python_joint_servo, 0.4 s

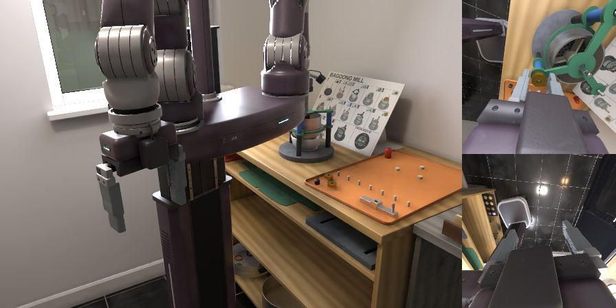R joints 43 -2 33 113 0 36 -43, 272 -389 300, 0 0 -100, 0 -100 0, 94. L joints 121 18 38 103 1 20 52, -109 477 194, -1 2 -100, 11 99 2, 38. Torso joints 873. Base. Camera 727 -634 572, -69 63 -36, 69 73 -5
right.servo_j([0.757, -0.028, 0.572, 1.976, 0.000, 0.623, -0.757])
right.gripper.move(0.094)
left.servo_j([2.105, 0.310, 0.669, 1.796, 0.013, 0.347, 0.914])
left.gripper.move(0.038)
torso.move(0.873)
base.move(0.000, 0.000, 0.000)

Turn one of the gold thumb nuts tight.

left.servo_j([2.104, 0.310, 0.664, 1.806, 0.021, 0.343, 1.806])
